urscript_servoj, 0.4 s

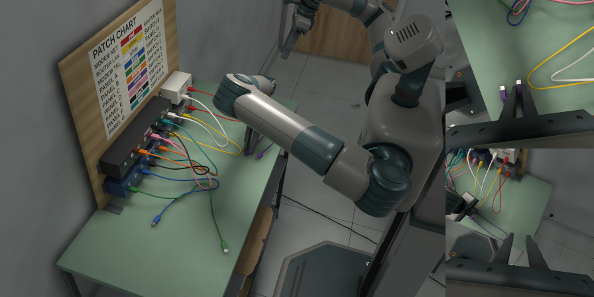R joints 100 83 -69 127 -79 98 -149, 453 -437 270, 30 8 -95, 26 -97 0, 34. L joints 102 -14 -116 90 -79 76 -7, 486 -134 15, 6 24 -97, 97 -26 0, 14. Torso joints 632. Base. Camera 211 977 1054, 24 -70 -67, -94 -34 2
servoj([1.7430, 1.4509, -1.1985, 2.2136, -1.3789, 1.7169, -2.6044]) # right
rq_move(188) # right
servoj([1.7801, -0.2410, -2.0212, 1.5647, -1.3746, 1.3321, -0.1207]) # left
rq_move(227) # left
set_torso([0.632])
set_base([0.000, 0.000, 0.0000])

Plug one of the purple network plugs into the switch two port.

servoj([1.7434, 1.4501, -1.1984, 2.2143, -1.3789, 1.7175, -2.6031]) # right
servoj([1.8222, -0.1911, -1.9992, 1.6333, -1.3546, 1.3440, -0.0960]) # left
rq_move(255) # left
set_base([0.000, 0.000, -0.0002])
